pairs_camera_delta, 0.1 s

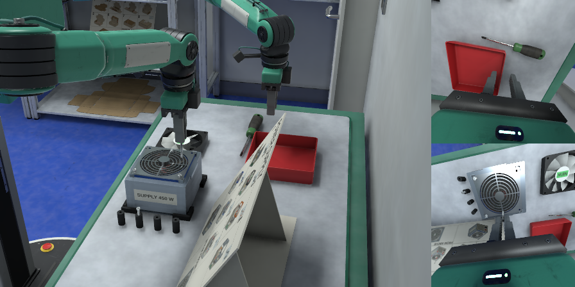R -77 -18 1226, 2 86 52, 21 -51 84, 7. L 148 -96 1453, 1 86 51, 21 -50 84, 30. Base. Camera 795, 0 -86 -52

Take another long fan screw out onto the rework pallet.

R: position x=-11 y=+14 z=-18 rotation rx=+0.1 ry=+20.5 rz=+12.4 grip=-7 | L: position x=+0 y=+0 z=+0 | base forward=+0 left=+0 turn_left=+0.0
